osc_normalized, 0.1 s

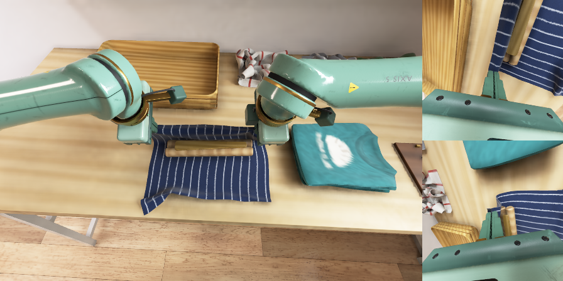R 503 -94 863, 40 0 -92, -91 -6 -40, 1. L 491 156 865, 40 0 -92, -91 -7 -40, 1. Base. Head 3 54. Camera 195 4 1237, 58 3 -81, 5 -100 0

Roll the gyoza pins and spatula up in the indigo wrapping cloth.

[-0.034, 0.001, -0.014, 0.003, -0.038, 0.000, 1.00, -0.034, -0.003, -0.010, 0.000, -0.037, 0.000, 1.00, 0.000, 0.000, 0.000, 0.000, 0.000]
